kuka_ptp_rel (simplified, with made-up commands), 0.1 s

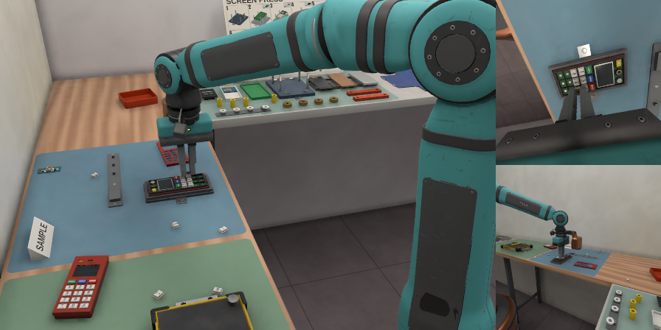R joints 31 1 110 0 69 33, 560 -303 860, 0 0 -100, 90 44 0, 8. Camera 267 543 1372, 16 -86 -49, -98 -18 0

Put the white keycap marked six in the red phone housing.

PTP_REL {A1 0.00, A2 0.04, A3 0.08, A4 0.00, A5 -0.12, A6 -0.01}
GRIP(7.4)
